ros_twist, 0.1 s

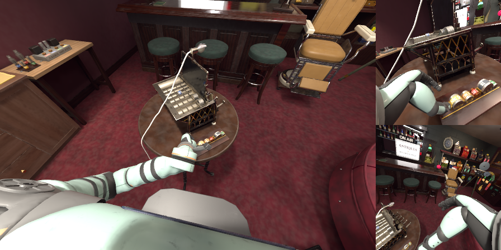R 305 -151 667, 27 40 -87, 82 -57 0, 81, tips 13 -10 103, 18 89 104, 3 90 105. L 366 39 70, 38 -43 -82, -76 -66 0, 19, tips 13 -18 105, 13 -61 105, 5 -37 63. Base. Head 11 52. Camera 68 14 588, 60 12 -79, 19 -98 0

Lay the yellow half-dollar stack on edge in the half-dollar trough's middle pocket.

right_twist: {linear: {x: 0.000, y: 0.000, z: 0.000}, angular: {x: 0.00, y: 0.00, z: 0.00}}
right_gripper: {position: 0.081}
right_thumb: {thumb_x: 0.000, thumb_y: 0.000, thumb_z: 0.000}
right_index: {index_x: 0.000, index_y: 0.000, index_z: 0.000}
right_middle: {middle_x: 0.000, middle_y: 0.000, middle_z: 0.000}
left_twist: {linear: {x: 0.049, y: -0.045, z: -0.089}, angular: {x: 0.00, y: 0.00, z: 0.00}}
left_gripper: {position: 0.019}
left_thumb: {thumb_x: 0.000, thumb_y: 0.000, thumb_z: 0.000}
left_index: {index_x: 0.000, index_y: 0.000, index_z: 0.000}
left_middle: {middle_x: 0.000, middle_y: 0.000, middle_z: 0.000}
cmd_vel: {linear: {x: 0.000, y: 0.000}, angular: {z: 0.00}}
head: {pan: 0.00, tilt: 0.00}
